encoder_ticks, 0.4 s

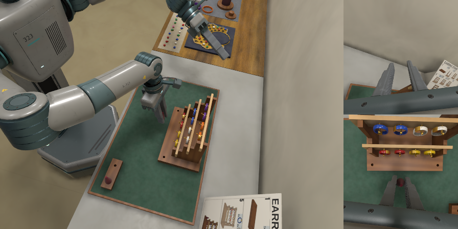R joints 108 15 -105 97 93 -75 -103, 640 0 100, 23 1 -97, 7 -100 1, 21. L joints 104 55 -92 115 47 -55 112, 759 242 285, 88 -21 -42, 15 -71 68, 35. Torso joints 580. Base. Camera 826 -407 828, -19 50 -84, 89 45 7
3273,2220,852,3150,3101,1194,877,21,3233,2674,1001,3361,2580,1427,3324,35,580,0,0,2048

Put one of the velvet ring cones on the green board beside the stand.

3219,2101,869,3001,3081,1238,672,0,3234,2673,1001,3361,2580,1426,3324,35,579,0,0,2048
